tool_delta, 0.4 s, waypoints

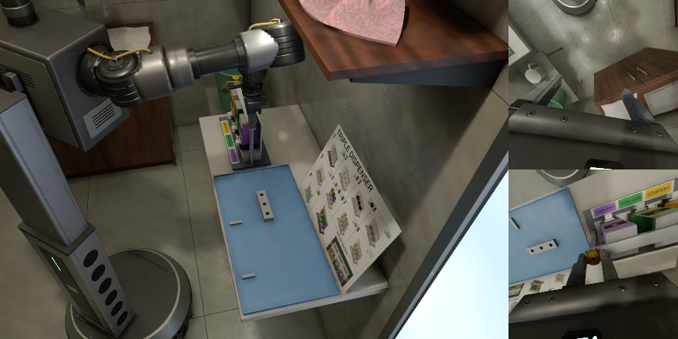R 1 886 1083, 0 100 0, -15 0 99, 26. L -591 681 1483, 0 100 0, -88 0 47, 110. Camera 1941, 1 72 69, 100 -1 0

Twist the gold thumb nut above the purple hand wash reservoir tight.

R500500500500500593489 L500500500
